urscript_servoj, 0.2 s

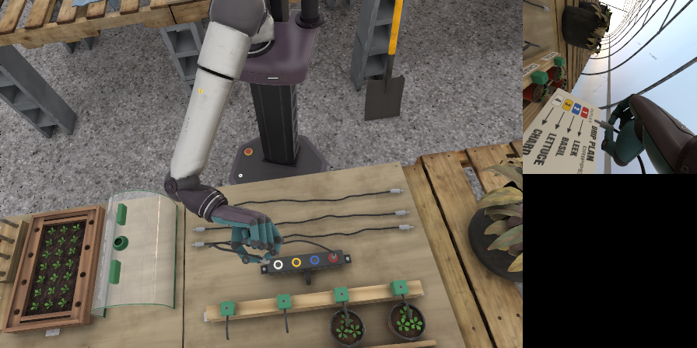R joints -19 56 -28 81 -61 -84 -14, 703 215 309, 80 51 -32, -44 86 28, 1, tips 18 35 106, 19 56 108, 6 45 63, -11 43 55, -22 42 51. Torso joints 830. Base. Camera 845 322 958, -44 -22 -87, -26 96 -11
servoj([-0.3325, 0.9743, -0.4947, 1.4128, -1.0658, -1.4617, -0.2506])
rq_move(253)
set_thumb([0.018, 0.035, 0.106])
set_index([0.019, 0.056, 0.108])
set_middle([0.006, 0.045, 0.063])
set_ring([-0.011, 0.043, 0.055])
set_little([-0.022, 0.042, 0.051])
set_torso([0.830])
set_base([0.000, 0.000, 0.0000])

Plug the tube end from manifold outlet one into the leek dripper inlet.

servoj([-0.3120, 1.1975, -0.4807, 1.1625, -1.0682, -1.4855, -0.3752])
rq_move(255)
set_thumb([0.019, 0.050, 0.098])
set_index([0.022, 0.041, 0.097])
set_little([-0.021, 0.041, 0.051])
